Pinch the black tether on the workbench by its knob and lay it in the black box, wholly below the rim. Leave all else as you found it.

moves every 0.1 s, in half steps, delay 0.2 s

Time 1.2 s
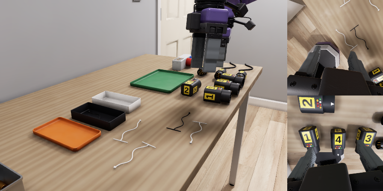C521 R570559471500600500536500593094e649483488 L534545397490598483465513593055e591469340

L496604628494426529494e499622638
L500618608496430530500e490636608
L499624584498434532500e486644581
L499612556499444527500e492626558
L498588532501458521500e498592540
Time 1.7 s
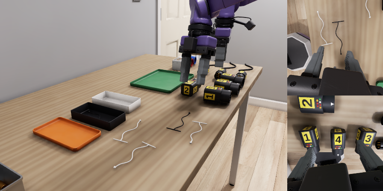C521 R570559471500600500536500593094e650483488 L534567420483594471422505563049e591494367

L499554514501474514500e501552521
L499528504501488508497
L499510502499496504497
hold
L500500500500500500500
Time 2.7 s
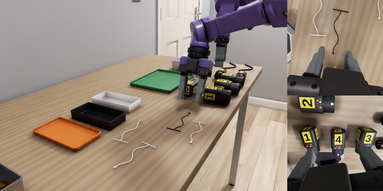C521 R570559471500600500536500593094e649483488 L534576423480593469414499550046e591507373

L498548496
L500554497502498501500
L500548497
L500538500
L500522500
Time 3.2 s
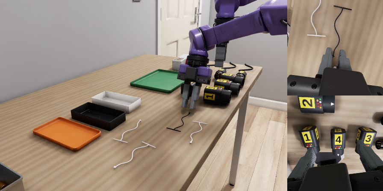C521 R570559471500600500536500593094e649483488 L533585423480593469413498549017e590511373

L500512500500500500500
L500506500
hold
hold
L500502500500500500483
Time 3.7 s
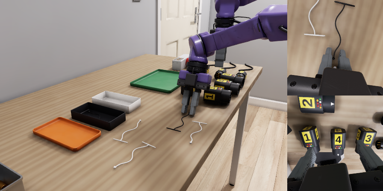C521 R570559471500600500536500593094e649483488 L533588423480593469413498549017e590513374

hold
hold
hold
hold
hold
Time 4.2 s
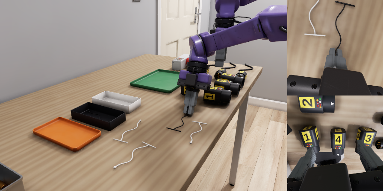C521 R570559471500600500536500593094e649483488 L533588423480593469413498549004e590513374

L500488500
L500470500
L497438500500502500500e497462487
L494416498501506498500
L477410494503516500500
L458420489506530499500
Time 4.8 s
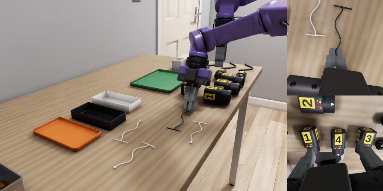C521 R570559471500600500536500593094e649483488 L533580423480593469413498550004e590508372

L433442484507550501500
L410462481510568503500
L394480478509580508500
L387492478510586510500
L385496476506588515500e456496433
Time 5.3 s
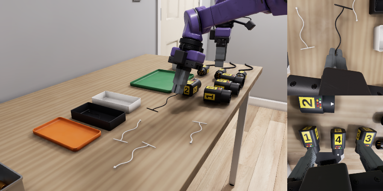C521 R570559471500600500536500593094e649483488 L517568419469594485441493581004e585499364

L385500476502588520500e456508433
L382500477500588526500e458518437
L382500477499586530500e463526441
L381502475495584535500e466538449
L384504475493580538500e470552455
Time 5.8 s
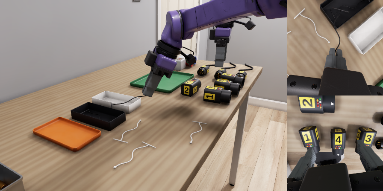C521 R570559471500600500536500593094e649483488 L495568415455589508494488599004e577501352

L391510478491574539500
L403516480491564539500
L426518483492548532500
L449516487494532523500
L471510492
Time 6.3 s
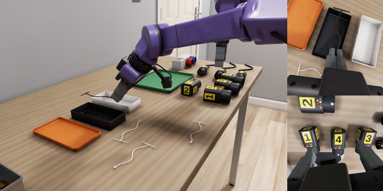C521 R570559471500600500536500593094e649483488 L473570411443577530547500588004e572513346

L487506497499508507500
hold
hold
hold
hold
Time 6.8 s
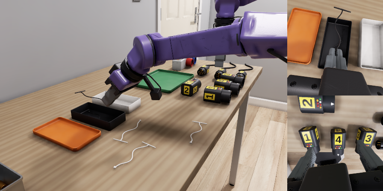C521 R570559471500600500536500593094e649483488 L471571410441574533552503586004e571517346

hold
hold
hold
hold
hold
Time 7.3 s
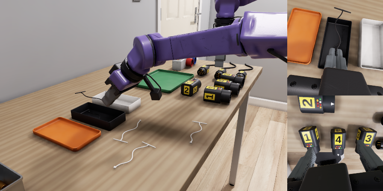C521 R570559471500600500536500593094e649483488 L471571410441574533552503586004e571517346

L500512500
L499526502
L499542502
L499552502
L500552500
L500548500
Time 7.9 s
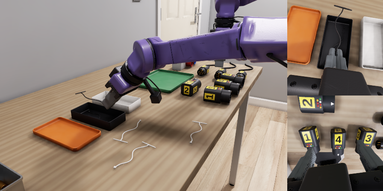C521 R570559471500600500536500593094e649483488 L471576411442574533552503586004e572521348

L501538498
L500526500
L500516500
hold
hold
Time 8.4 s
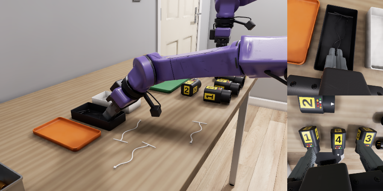C521 R570559471500600500536500593094e649483488 L471584411442574533552503586004e574527350

hold
hold
L500500500500500500513
hold
hold
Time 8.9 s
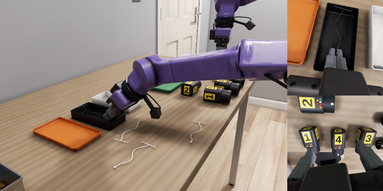C521 R570559471500600500536500593094e649483488 L471585411441574533552503586004e574528351

hold
L500494500
L500480500
L503458500500500500510
L513428493
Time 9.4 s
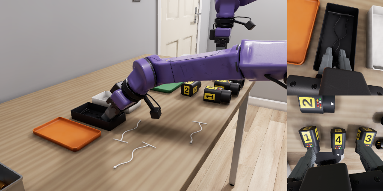C521 R570559471500600500536500593094e649483488 L471585411442574533552503586017e574527350

L528404484500500500540
L547390471500500500535e487356415
L559394466498500499538e506362417
L559412468e513388430
L547436477
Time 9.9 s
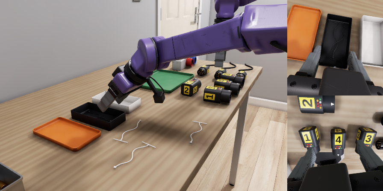C521 R570559471500600500536500593094e649483488 L476566407441574533552504586092e571504337

L529464487
hold
hold
hold
hold
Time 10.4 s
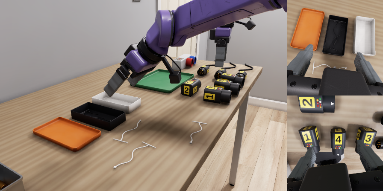C521 R570559471500600500536500593094e649483488 L482558404441574532552504586094e573493331

hold
hold
hold
hold
hold
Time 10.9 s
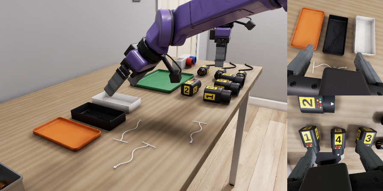C521 R570559471500600500536500593094e649483488 L482558404442574532552504586094e573493331

L501500498
hold
hold
hold
hold
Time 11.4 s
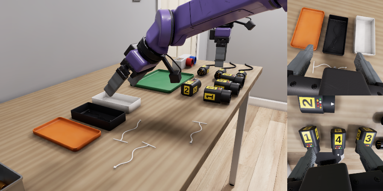C521 R570559471500600500536500593094e649483488 L482558404442575532552504586094e573493331

done
